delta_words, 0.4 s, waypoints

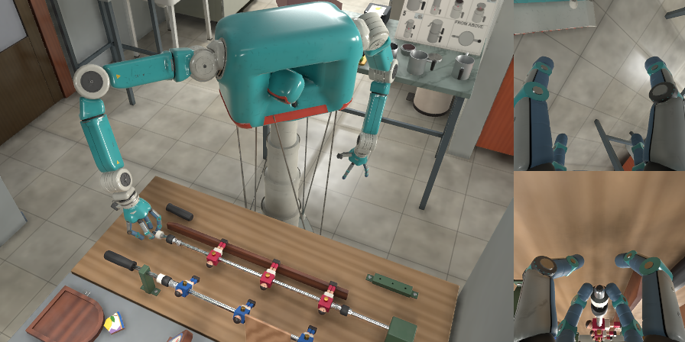R -353 1169 914, 34 93 -16, 90 -27 35, 40, tips 0 -33 123, 33 0 123, 0 20 123, -20 0 124. L 405 1445 1489, -10 94 32, -80 -27 54, 126, tips 0 73 123, 73 0 123, 0 -73 123, -73 0 123. Base. Camera 2032, -1 70 71, 100 1 0

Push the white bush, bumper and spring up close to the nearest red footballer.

R right 27 up 1 near 13 open 1t500500500i500500500m500500500r500500500 L right 0
